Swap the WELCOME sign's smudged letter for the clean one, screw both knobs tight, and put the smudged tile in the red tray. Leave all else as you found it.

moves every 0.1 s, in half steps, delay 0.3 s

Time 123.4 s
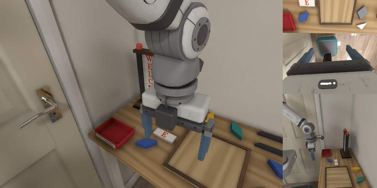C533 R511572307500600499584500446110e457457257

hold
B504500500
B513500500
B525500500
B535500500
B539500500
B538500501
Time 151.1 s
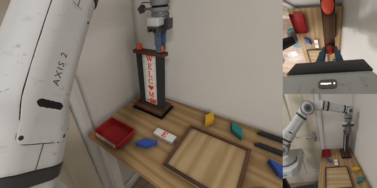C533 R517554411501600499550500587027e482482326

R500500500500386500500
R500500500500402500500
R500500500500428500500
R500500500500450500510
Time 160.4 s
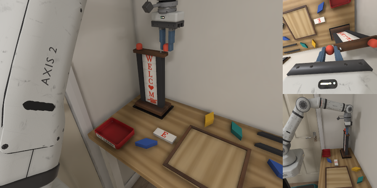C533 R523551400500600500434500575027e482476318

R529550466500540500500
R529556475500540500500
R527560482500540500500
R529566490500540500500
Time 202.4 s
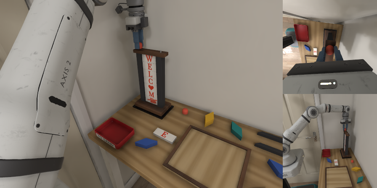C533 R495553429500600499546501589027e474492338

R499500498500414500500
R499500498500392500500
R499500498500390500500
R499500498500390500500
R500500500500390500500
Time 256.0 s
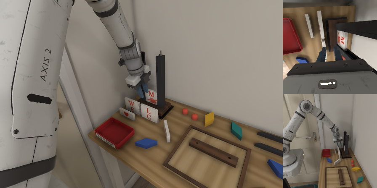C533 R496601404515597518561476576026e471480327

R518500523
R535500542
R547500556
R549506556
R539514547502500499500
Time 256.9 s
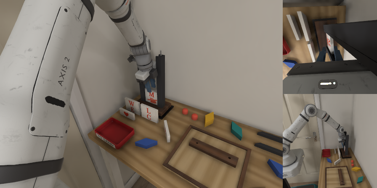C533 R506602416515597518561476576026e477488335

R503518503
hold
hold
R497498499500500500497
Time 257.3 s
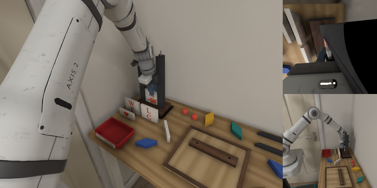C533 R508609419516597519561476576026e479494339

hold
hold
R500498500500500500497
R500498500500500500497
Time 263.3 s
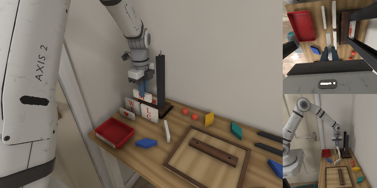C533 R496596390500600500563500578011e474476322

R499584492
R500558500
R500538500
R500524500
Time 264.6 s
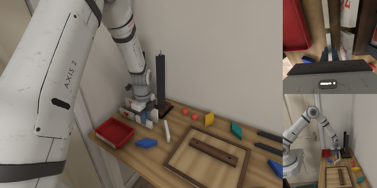C533 R495627385500600500562500578011e480491336

hold
R500492500
R500484500
R500464500
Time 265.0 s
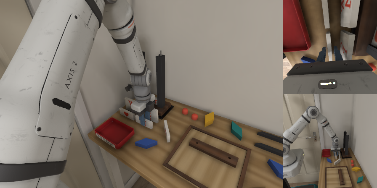C533 R495627385500600500562500578026e480491336

R500442500501500497500
R500426506505500496500
R500420511508500493500
R504432524513500488500
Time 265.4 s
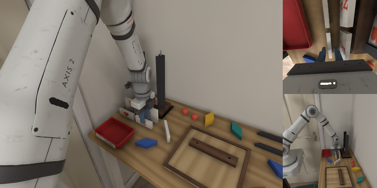C533 R495623385500600500562500578026e479489335

R504456542516500487500
R502484558516500487500
R502508568514500488500
R502518564513500490500
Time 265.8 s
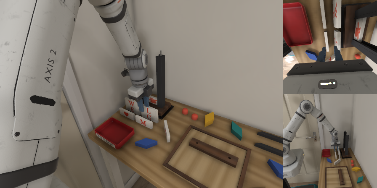C533 R495608389506600507562491578026e475480326

R502518547510500492500
R504510524
R501504508
hold
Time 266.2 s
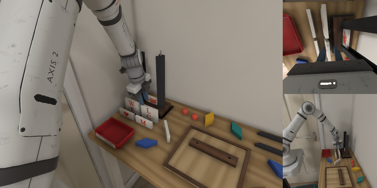C533 R495609402514598517561478576026e473483330

hold
hold
hold
R508500510
R518498523
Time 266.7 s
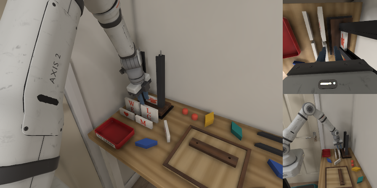C533 R496610404515597518561477576026e473485332

R535500542502500499500
R547502556
R549506556
R538514545
R525528529502500499500
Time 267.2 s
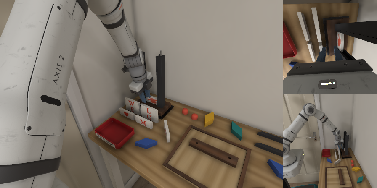C533 R498610407515597518561476576026e474487334

R513538516
R508538510
R505530507
R503518503
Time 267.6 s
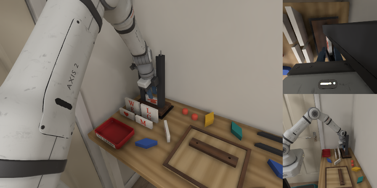C533 R507613418516597519561476576026e479495340

R500506500
hold
R499498498500500500497
hold
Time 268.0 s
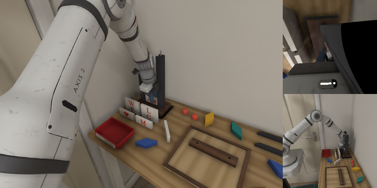C533 R508620419516597519561475576026e480499343

R500500500
R500500500500500500497
hold
R500500500500500500497
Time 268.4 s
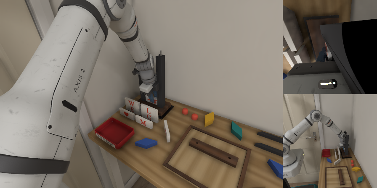C533 R508620419516597519561475576024e480499343

hold
R501498502500500500497
hold
R502498504502500499497
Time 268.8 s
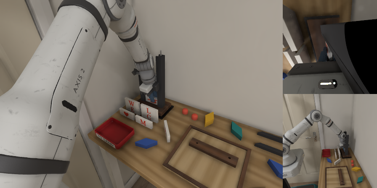C533 R508620419516597519561476576019e480499343

hold
hold
hold
hold
R504492505
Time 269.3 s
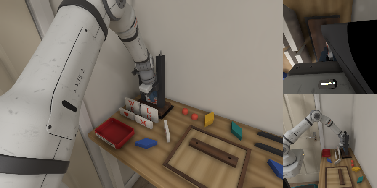C533 R508620419515597518561476576015e480499343

R504484505
R504464505
R502446506
R502432506
R504426505
R504424505
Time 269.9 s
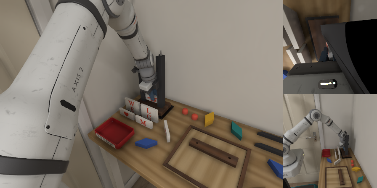C533 R508617419515597518561477576015e480498342

R504424505
R502424506
R504424505
R504434505502500499500
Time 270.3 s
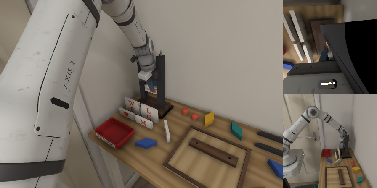C533 R508602419515597518561477576015e478491337

R503446503500500500500
R502468504493500505500
R502482504487500512500
R501496502481500517500
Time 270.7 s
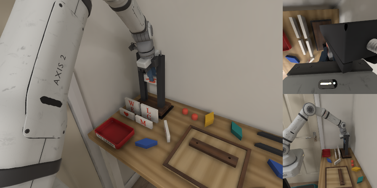C533 R508590419515597518561477576015e477485332

R501498502479500517497
R500498500484500513500
R500498500489500511500
R503498501495500504497
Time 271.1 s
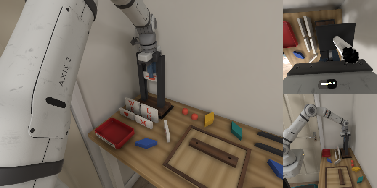C533 R508585419506600507562491578013e478487333

hold
hold
hold
hold
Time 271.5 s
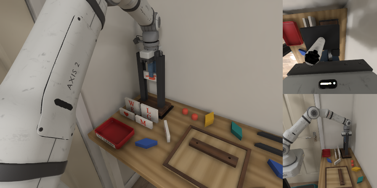C533 R508585418500600499563501578011e481492337

R499490498
R498476496
R498452496
R497434499
R500416500
R501408502
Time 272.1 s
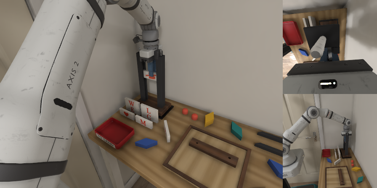C533 R507583418500600499563500578011e480491336

R501402502
R500406500
R498414496
R494430490
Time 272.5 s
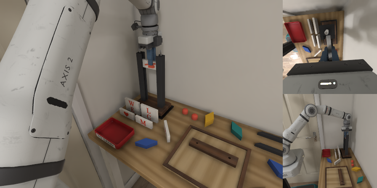C533 R507570418501600499563500578011e479487333

R478458472
R463484452
R469516435
R491540430
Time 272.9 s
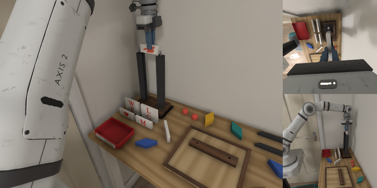C533 R507550418501600500563500578011e478484330

R525566434
R547578442
R559588450
R560592456
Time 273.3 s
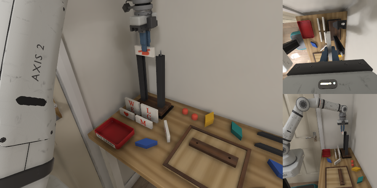C533 R502552406501600500563500578011e474475320

R560594462
R558596468
R557598475
R554602480
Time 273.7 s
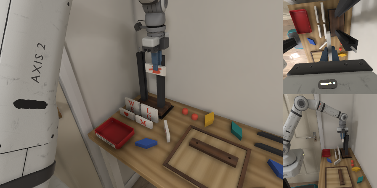C533 R513569395500600499563500578011e479474317

R553604487
R547608489
R538610493
R527608493
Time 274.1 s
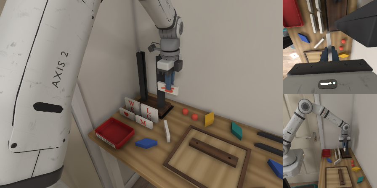C533 R524590390500600499562500578011e488480321

R516596496
R506580500
R502556499
R500536500
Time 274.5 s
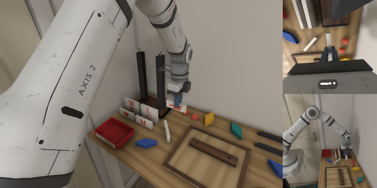C533 R533612388500600499562501578011e496492329

R500524500
R500518500
R500510500
hold
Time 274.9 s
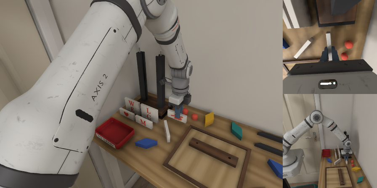C533 R533624388500600499562500578011e500499333

hold
R499502498500500500515
hold
hold
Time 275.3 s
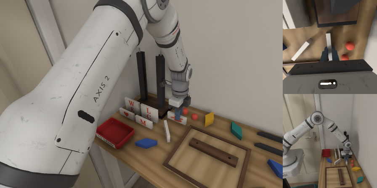C533 R533627388500600500562500578011e500501334

hold
R500492500
R500482500
R497468499500504500500
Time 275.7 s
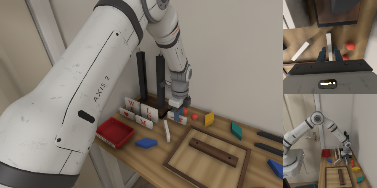C533 R533628388500600500562500578026e500501334

R496454495500508500500
R488448486500520500500
R474452469500536500500
R465460456500552500500
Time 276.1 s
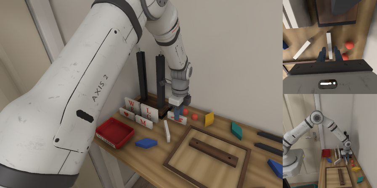C533 R533625388500600499563500578026e500499333

R460466449500562500500
R457474448500566500500
R457482448500566500500
R461492453500560500500
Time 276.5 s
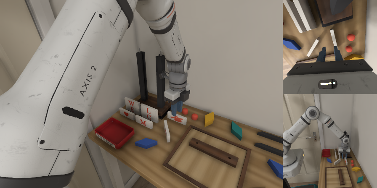C533 R529615383501600500579500561026e495489327

R468506459501552502500
R477518470499536503500
R487524484498520501500
R495520493500508500500
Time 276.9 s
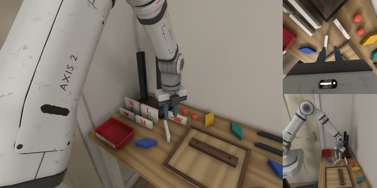C533 R521611372501600500598499520026e490481321

R499510498500504500500
hold
hold
hold
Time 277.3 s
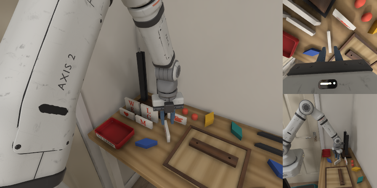C533 R517615368501600500600499502026e490481321

hold
R498508501
R498520501
R498536501
R500544500
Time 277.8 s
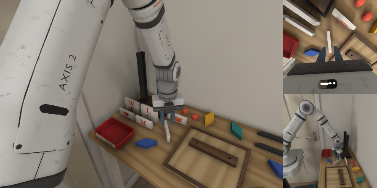C533 R518615368500600500600500502026e490481321

R499540498
R500528500
R499514498
R500504500
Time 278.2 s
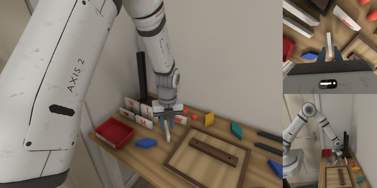C533 R517621368500600499600500502026e492485324

hold
R500498500500500500474
hold
hold
hold
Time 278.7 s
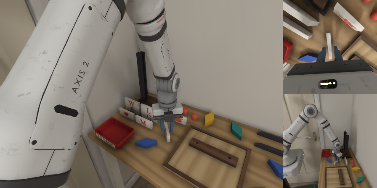C533 R517625368500600499600500502026e493487326

hold
R500500500
hold
hold
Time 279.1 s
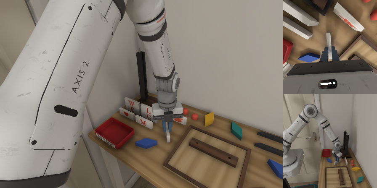C533 R517625368500600499600500502011e493487326

R500486500
R500470500
R500440500
R498418501500498500500
R495398513500492500500
R488392524501484502500
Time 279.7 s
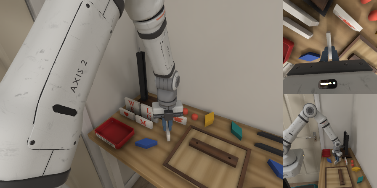C533 R517623368500600500600500502011e492485325

R482392540501474502500
R477394550503468503500
R476396557503464503500
R475400560503462503500
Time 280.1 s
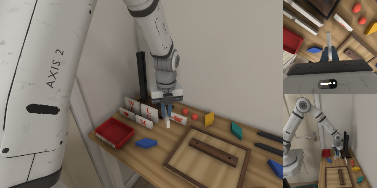C533 R516604371500600500600500507011e486476316

R474402563503462503500
R473404565503460503500
R473402565503460503500
R473404565505460502500
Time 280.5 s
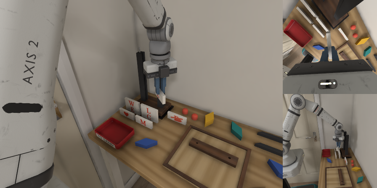C533 R512583382498600502595501531011e479471312

R474404569505460502500
R477408570505460502500
R486420571504464500500
R496438569504470500500
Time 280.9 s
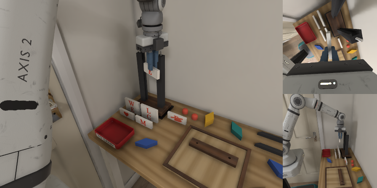C533 R506563395496600503583502556011e476471312

R512470562503480501500
R526502552
R529518538
R524516527
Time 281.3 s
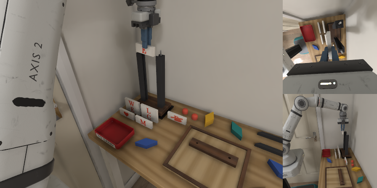C533 R502546409494600505566500575011e476475319

R512506513
R504502505
hold
hold
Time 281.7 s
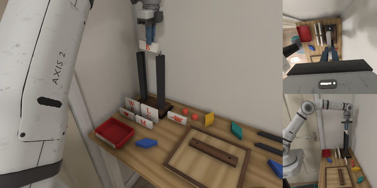C533 R507547418493600505563501578011e480482328

R500500500500498500500
hold
hold
R499504498
R499510498
